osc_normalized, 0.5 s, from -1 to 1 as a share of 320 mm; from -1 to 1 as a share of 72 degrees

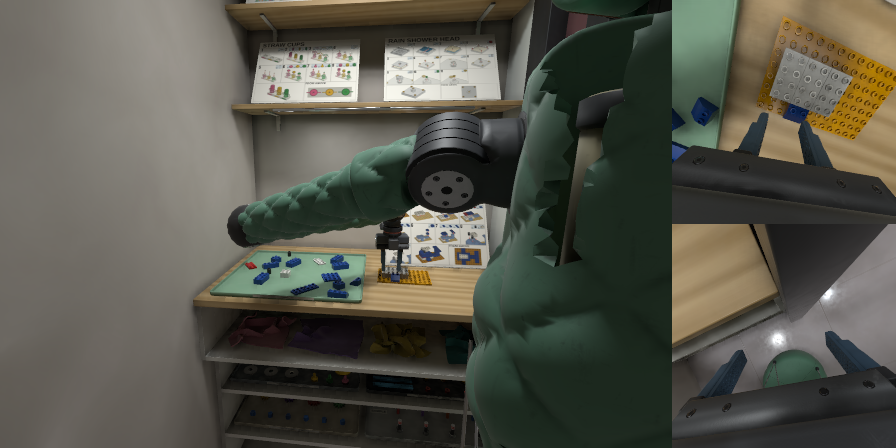R 423 -61 24, 34 0 -94, 0 -100 0, 110. L 624 418 58, 0 0 -100, 31 -95 0, 43. Base. Camera -504 241 472, 92 31 -22, 32 -95 0

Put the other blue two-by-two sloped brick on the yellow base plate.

[0.000, 0.000, 0.000, 0.000, 0.000, 0.000, -1.00, -0.095, 0.161, 0.003, -0.001, 0.001, 0.429, 0.21, 0.000, 0.000, 0.000]
